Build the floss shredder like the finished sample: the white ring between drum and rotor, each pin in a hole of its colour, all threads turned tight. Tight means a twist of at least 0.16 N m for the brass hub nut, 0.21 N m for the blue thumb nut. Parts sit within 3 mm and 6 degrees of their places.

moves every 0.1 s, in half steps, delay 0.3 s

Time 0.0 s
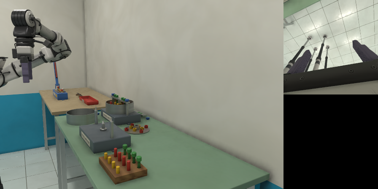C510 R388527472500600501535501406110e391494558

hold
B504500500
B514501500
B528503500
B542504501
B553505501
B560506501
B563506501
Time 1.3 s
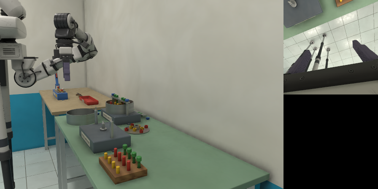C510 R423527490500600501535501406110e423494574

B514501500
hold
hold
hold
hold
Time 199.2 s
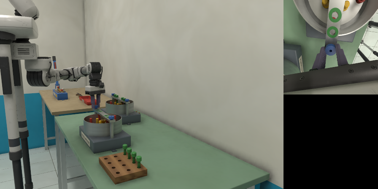C510 R432578576500600500434500425025e380534648

R500498500500492500500
R502500501500456500500
R502500501500416500500
R500500500500396500500
R500500500500392500500
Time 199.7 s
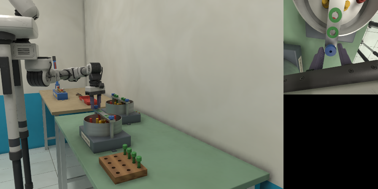C510 R432579576500600500436500423035e380534648

R500500500499392502500
R500500500499390502500
R500500500500390500500e496486501
R500500500500390500500
R500500500500392500500
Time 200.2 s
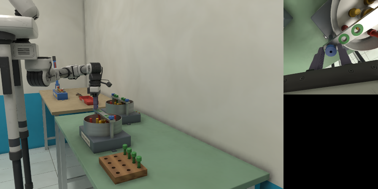C510 R432579576500600500517500401035e379530648

R500500500499392502500
R500500500499390502500
R500500500500390500500
R499500502500390500500e497486497
R500500500500392500500
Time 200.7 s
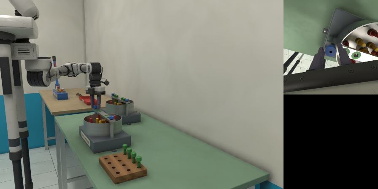C510 R432579576500600500591500459035e378525648

R500500500499392502500
R500500500499392502500
R500500500500390500500
R500500500500390500500
R500500500500390500500
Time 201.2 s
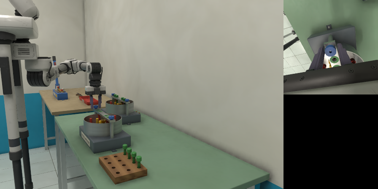C510 R432579576500600500585500553035e378520648

R502500501499390502500
R500500500499392502500e500478494
R500500500500392500500
R500500500502392501500
R500500500499390502500
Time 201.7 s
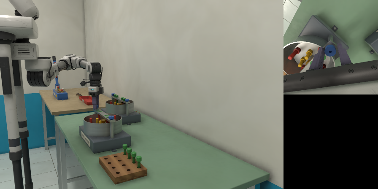C510 R432579576500600500502500600035e376512646

R500500500499390502500e496472493
R499500502500390500500
R500500500500392500500
R500500500500398500500e502504501
R500500500499434502500e504526509
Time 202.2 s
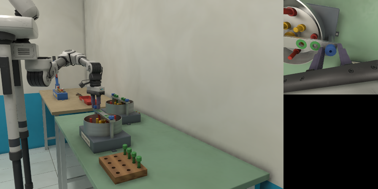C510 R432579576500600500418500558035e376505645

hold
R500500500500496500500
R500500500500500500480
R500500500
hold
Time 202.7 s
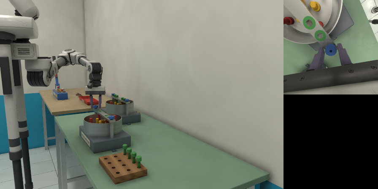C510 R432579576500600500400500493035e376504645

hold
hold
hold
R502500501501508498500
R502500501501544498500
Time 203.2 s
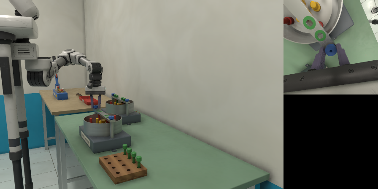C510 R432579576500600500400500493026e376504645

R502500501501584498500
R500500500501606498500e504534507
R500500500501610498500
R500500500499610498500
R500500500499610498500
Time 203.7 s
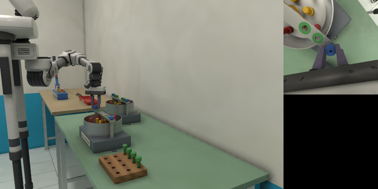C510 R432579576499600500403499523025e376507645

R500500500499610498500
R498500499499610498500
R498500499499612498500
R498500501499612498500
R498500501498610499500e498534506
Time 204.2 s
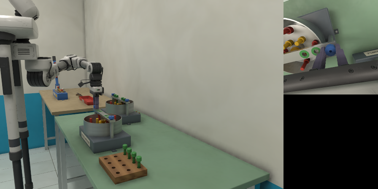C510 R432579576499600501466499594025e378514646

R498500501498610499500
R498500501498610499500
R499500504498610499500
R499500504498610499500
R499500504498610499500
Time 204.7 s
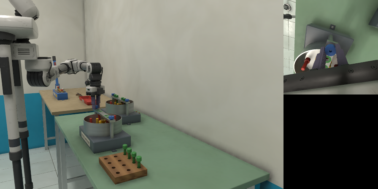C510 R432579576500600501560499580025e379521647

R499500504498610499500
R501500504500610500500
R501500504500610500500
R501500504501610498500e502524499
R501500504499610498500
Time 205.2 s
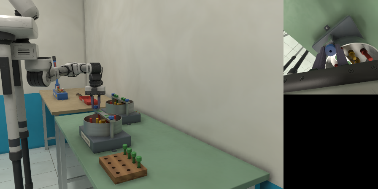C510 R432579575500600500600500493025e379526648

R501500502499610498500
R503500503499610498500
R503500503499612498500
R503500503499610498500e496494501
R504500501499610498500e493482502
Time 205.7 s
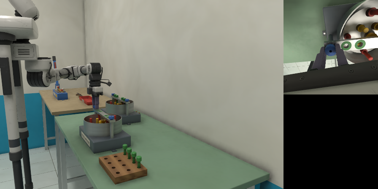C510 R432579576499600500549500413025e380532648

R504500501499610498500
R504500501496604499500
R502500501496566499500
R502500499498526499500
hold
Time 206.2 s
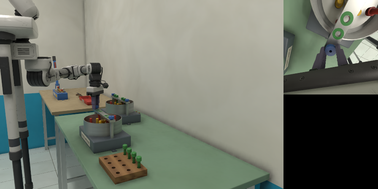C510 R432579576499600501454501411025e380531648

hold
R502500499498498499510
hold
hold
hold
R500500500500494500500
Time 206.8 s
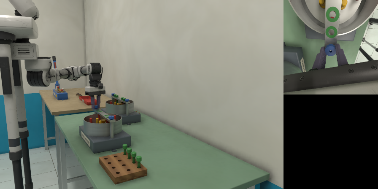C510 R432579576500600501430500429025e380532648

R500500500500456500500
R500500500500416500500
R499500502500396500500
R499500502500392500500
R500500500499390502500
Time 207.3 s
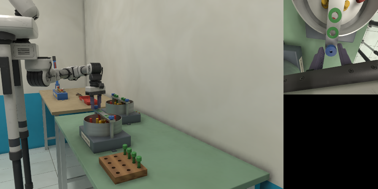C510 R432579576500600500439500421035e380532648

R500500500499390502500
R500500500500390500500
R498500499500392500500
R500500500499392502500
R500500500499390502500
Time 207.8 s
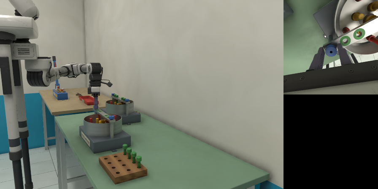C510 R432579576500600500530500405035e379527648

R500500500500390500500e496484499
R500500500500392500500
R500500500499392502500
R500500500499390502500
R500500500500390500500
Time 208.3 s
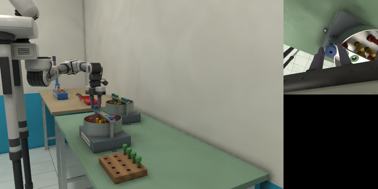C510 R432579576500600500596500472035e378521648

R500498500500390500500
R500498500499392502500
R500500500499392502500
R500500500502390501500e499476496
R500500500502390501500
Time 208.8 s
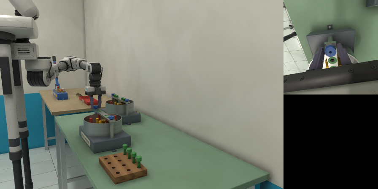C510 R432579576500600500577500564035e377515647

R500500500500392500500
R502500501500392500500
R499500502500390500500
R500500500499390502500
R500500500499390502500e499504502
